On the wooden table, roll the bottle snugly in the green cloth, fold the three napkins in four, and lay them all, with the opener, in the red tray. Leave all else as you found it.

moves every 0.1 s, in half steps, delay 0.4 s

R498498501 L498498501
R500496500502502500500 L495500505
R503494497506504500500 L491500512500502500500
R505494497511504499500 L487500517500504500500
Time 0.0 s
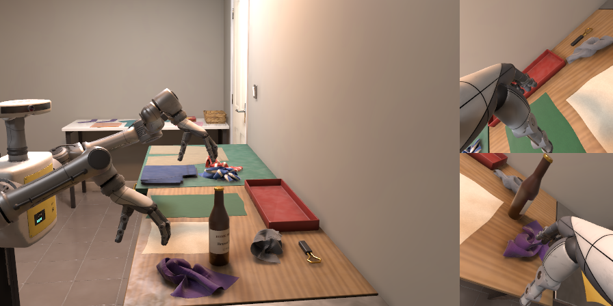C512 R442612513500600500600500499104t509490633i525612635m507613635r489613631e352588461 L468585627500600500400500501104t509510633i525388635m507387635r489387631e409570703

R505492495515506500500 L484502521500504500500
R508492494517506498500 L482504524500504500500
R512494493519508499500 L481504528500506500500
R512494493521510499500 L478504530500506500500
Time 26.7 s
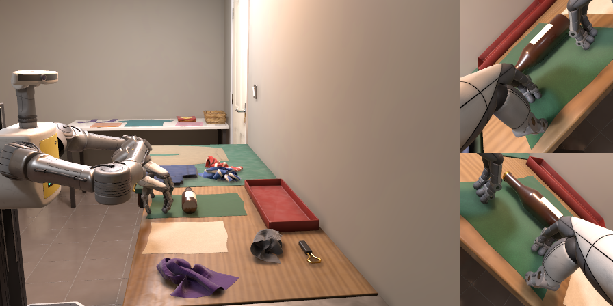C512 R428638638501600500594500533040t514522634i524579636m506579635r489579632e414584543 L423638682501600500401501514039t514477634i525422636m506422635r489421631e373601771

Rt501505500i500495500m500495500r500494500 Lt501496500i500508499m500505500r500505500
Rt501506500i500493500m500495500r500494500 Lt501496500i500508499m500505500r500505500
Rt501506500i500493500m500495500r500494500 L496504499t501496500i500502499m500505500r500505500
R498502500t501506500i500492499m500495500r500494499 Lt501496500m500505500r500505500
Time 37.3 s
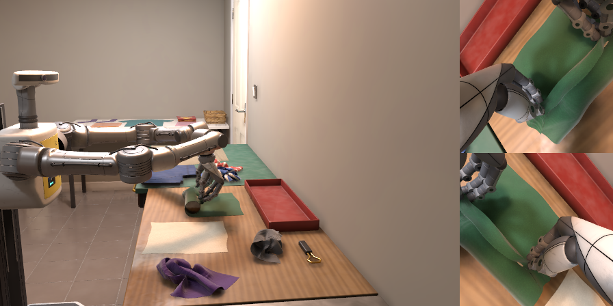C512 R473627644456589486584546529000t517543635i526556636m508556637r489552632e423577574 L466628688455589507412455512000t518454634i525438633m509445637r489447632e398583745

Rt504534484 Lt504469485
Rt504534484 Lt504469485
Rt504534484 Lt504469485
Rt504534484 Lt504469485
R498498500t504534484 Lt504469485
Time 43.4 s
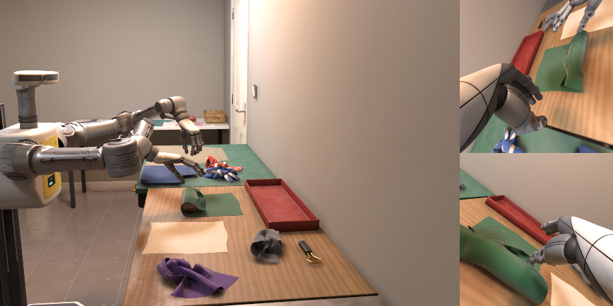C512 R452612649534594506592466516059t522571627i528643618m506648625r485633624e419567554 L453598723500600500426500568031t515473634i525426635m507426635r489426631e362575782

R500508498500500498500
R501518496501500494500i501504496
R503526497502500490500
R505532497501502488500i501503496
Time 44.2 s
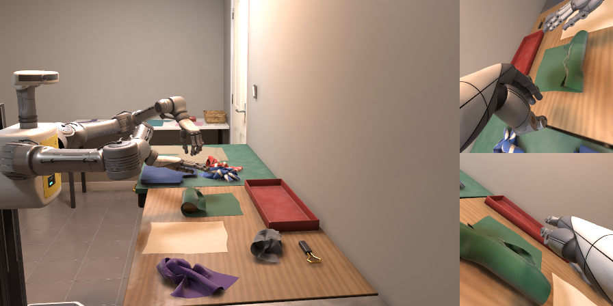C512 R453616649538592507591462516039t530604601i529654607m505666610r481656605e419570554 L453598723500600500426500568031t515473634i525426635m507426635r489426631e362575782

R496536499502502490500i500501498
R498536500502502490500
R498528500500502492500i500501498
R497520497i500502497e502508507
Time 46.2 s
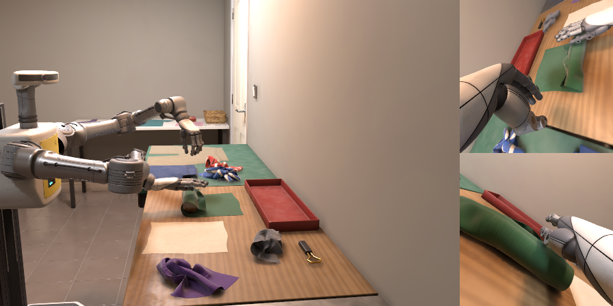C512 R454634648552585507584447512040t530604601i529655605m505666610r481656605e420582557 L453598723500600500426500568031t515473634i525426635m507426635r489426631e362575782

hold
R499500498
R499504498
R499506498
hold
R498500500
R498500500
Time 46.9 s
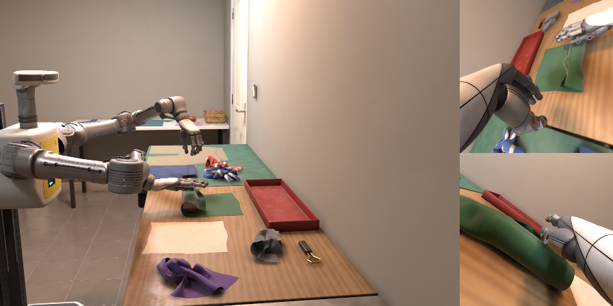C512 R454634648552585507584447512040t530604601i529655605m505666610r481656605e420582558 L453598723500600500426500568031t515473634i525426635m507426635r489426631e362575782

hold
R499500498
hold
hold
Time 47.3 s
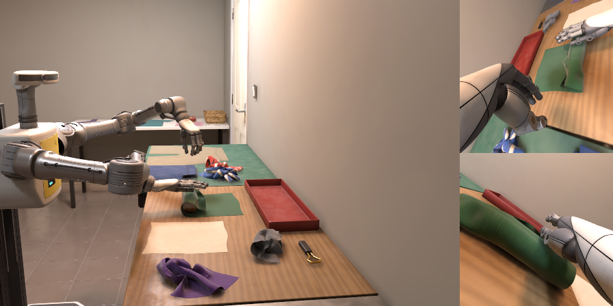C512 R454635649552585507584447512040t530604601i529655605m505666610r481656605e420583558 L453598723500600500426500568031t515473634i525426635m507426635r489426631e362575782

R499500498
hold
hold
hold
hold
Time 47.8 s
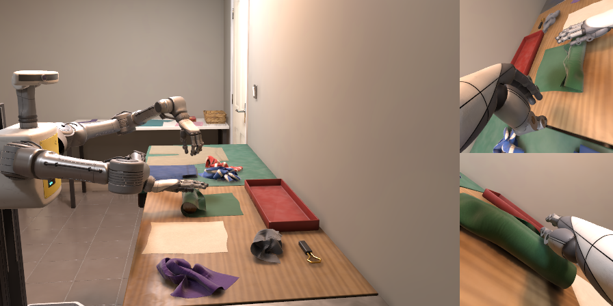C512 R454636648552585507584447512040t530604601i529655605m505666610r481656605e420582558 L453598723500600500426500568031t515473634i525426635m507426635r489426631e362575782

R499500498
R499502498
hold
R498500500
R498500500
R500502498
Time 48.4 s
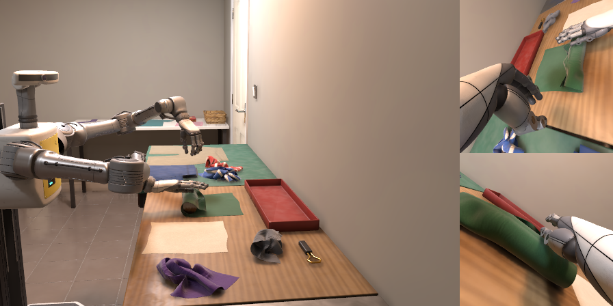C512 R454636648552585507584447512040t530604601i529655605m505666610r481656605e420582558 L453598723500600500426500568031t515473634i525426635m507426635r489426631e362575782

R504502499
R508500500
R510498500
R512500501
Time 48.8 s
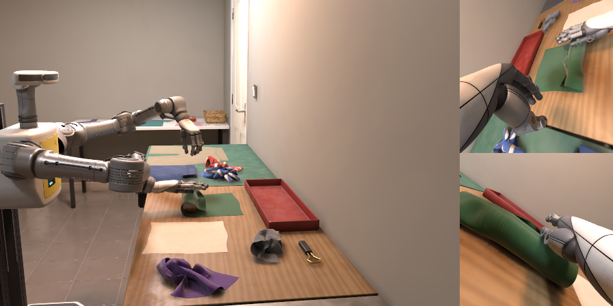C512 R454637649552585507584447512040t530604601i529655605m505666610r481656605e420582559 L453598723500600500426500568031t515473634i525426635m507426635r489426631e362575782

R513500499
R515500500
R516500500
R518500502
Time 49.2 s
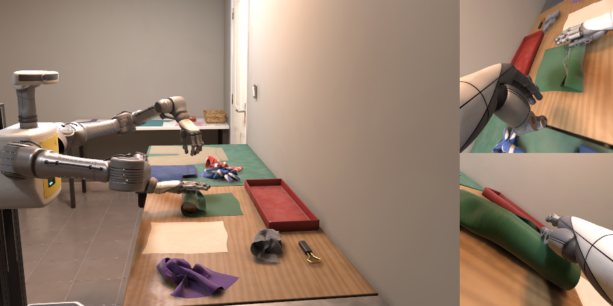C512 R456637649552585507584447512040t530604601i529655605m505666610r481656605e420581559 L453598723500600500426500568031t515473634i525426635m507426635r489426631e362575782

R520500503
R522500501
R522500501
R522500501
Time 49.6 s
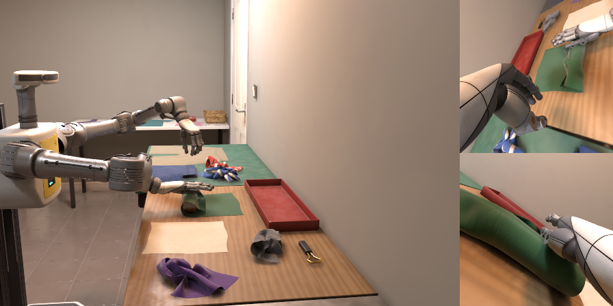C512 R460638649552585507584447512040t530604601i529655605m505666610r481656605e420581559 L453598723500600500426500568031t515473634i525426635m507426635r489426631e362575782

R524500502
R524500502
R522500501
R524500502t500501499
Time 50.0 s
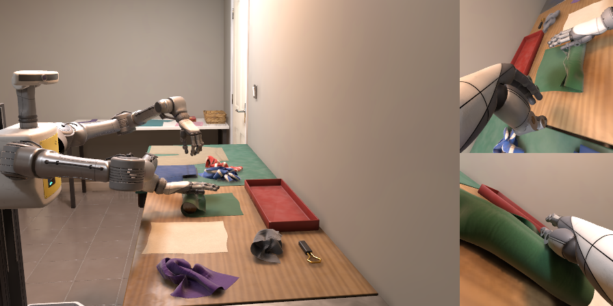C512 R465638650552585507584447512040t530604601i529655605m505666610r481656605e420581559 L453598723500600500426500568031t515473634i525426635m507426635r489426631e362575782

R524502502
R524502502t500500501
R522500501
R522498501
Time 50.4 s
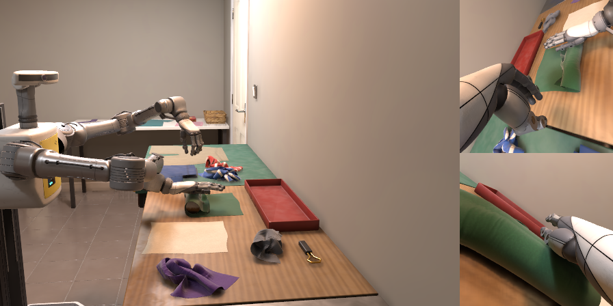C512 R471638651552585507584447512040t530605601i529655605m505666610r481656605e421581560 L453598723500600500426500568031t515473634i525426635m507426635r489426631e362575782

R522500501
R524502502t501503496
R524504502
R524504502
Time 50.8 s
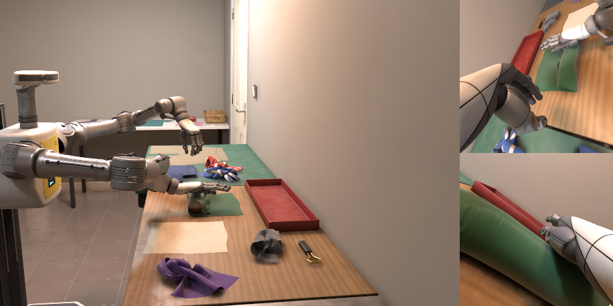C512 R477639652552585507584448512040t530604601i529655605m505666610r481656605e421581561 L453599723500600500426500568031t515473634i525426635m507426635r489426631e362575782

R522504503t500499501
R522504501t499497504
R524504502
R524504502
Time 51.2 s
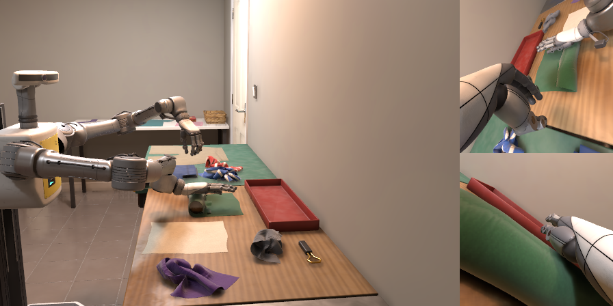C512 R482640652552585507584447512037t531607598i529655605m505666610r481656605e421581563 L453598723500600500426500568031t515473634i525426635m507426635r489426631e362575782

R522504501
R522504501
R522504501
R522502501
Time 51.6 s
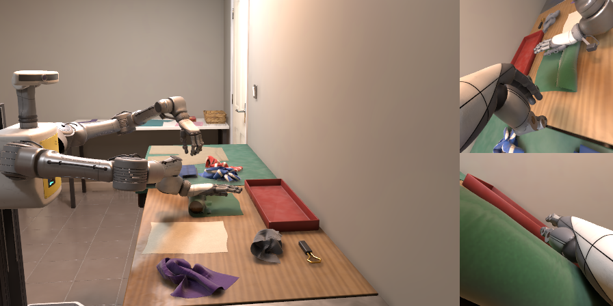C512 R488641653552585507584447512040t530605601i529655605m505666610r481656605e421582565 L453598723500600500426500568031t515473634i525426635m507426635r489426631e362575782

R520502501
R520502503
R516502502
R514502501
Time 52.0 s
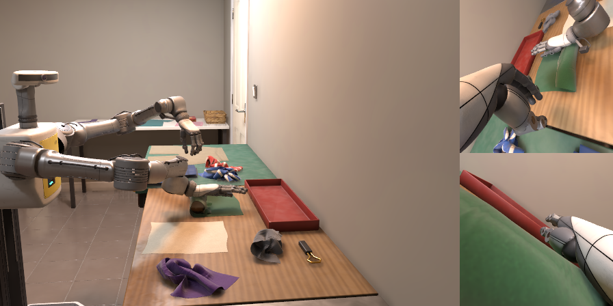C512 R493642654551586507585448512040t530604601i529655605m505666610r481656605e422583567 L452598723500600500426500568031t515473634i525426635m507426635r489426631e362575782

R515504500
R512504501
R510502500
R508502500
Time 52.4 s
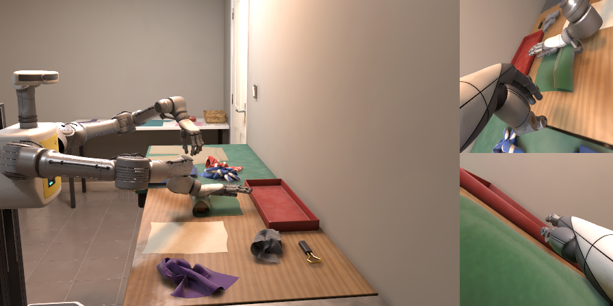C512 R497642655551586507585449513040t530604601i529655605m505666610r481656605e422583568 L453598723500600500426500568031t515473634i525426635m507426635r489426631e362575782

R506502500
R504502499
hold
hold
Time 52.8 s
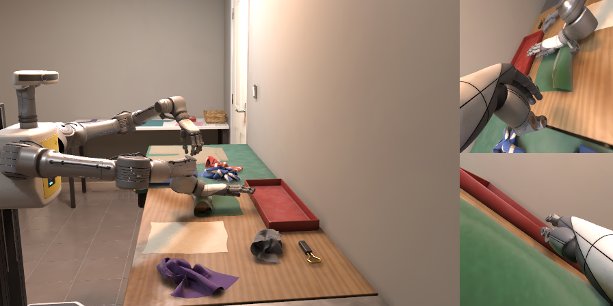C512 R500642655551586507585449513040t530604601i529655605m505666610r481656605e422583570 L453598723500600500426500568031t515473634i525426635m507426635r489426631e362575782

hold
R499494498500500498500
R499488498
R496478499
R494470499
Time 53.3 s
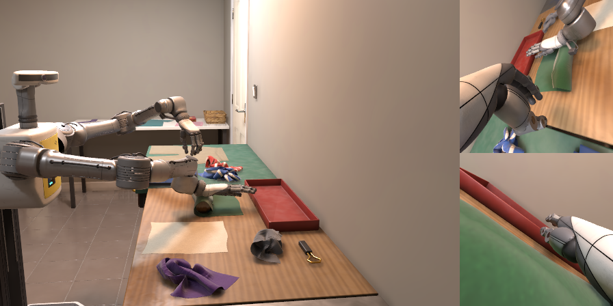C512 R501642655551586507585449512040t530604601i529655605m505666610r481656605e422583571 L453598723500600500426500568031t515473634i525426635m507426635r489426631e362575782

R493466496500502502500
R493466496501502504500
R488464497501500504500
R484462498499500506500
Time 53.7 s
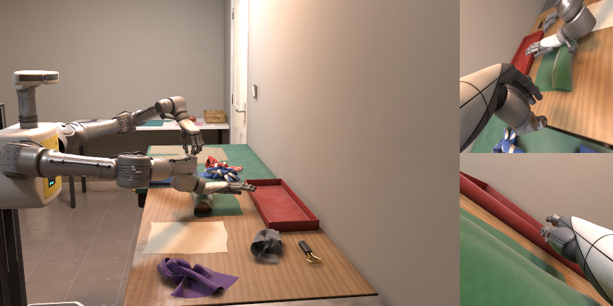C512 R501639655551586507585448513040t530604601i529655605m505666610r481656605e422581570 L453599723500600500426500568031t515473634i525426635m507426635r489426631e362575782

R476462498498500508500
R468462496498500510500
R457462498500500510500
R449462498499500512500
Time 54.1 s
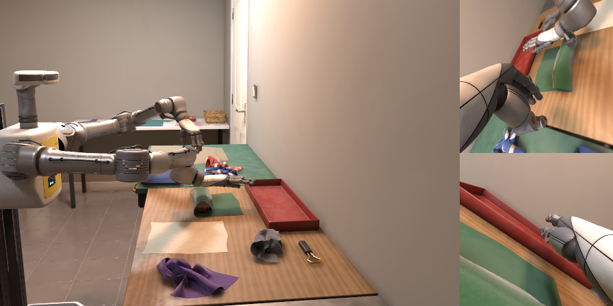C512 R499632655549587507586451512040t530604601i529655605m505666610r481656605e422577569 L453598723500600500426500568031t515473634i525426635m507426635r489426631e362575782

R441460496499500514500
R435462496498500516500
R437464495496500516500
R441468496496500516500
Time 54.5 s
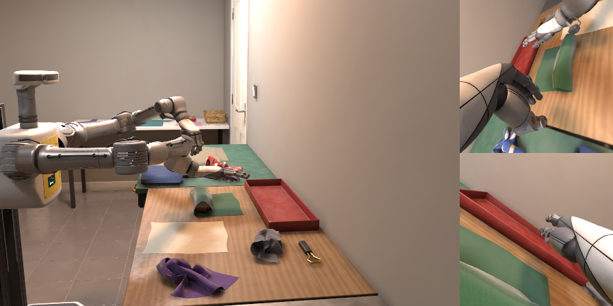C512 R491624655543590506589457512040t530604601i529655605m505666610r481656605e422570566 L453598723500600500426500568031t515473634i525426635m507426635r489426631e362575782

R451474496497500514500
R462482497498500510500
R480490499
R492496498
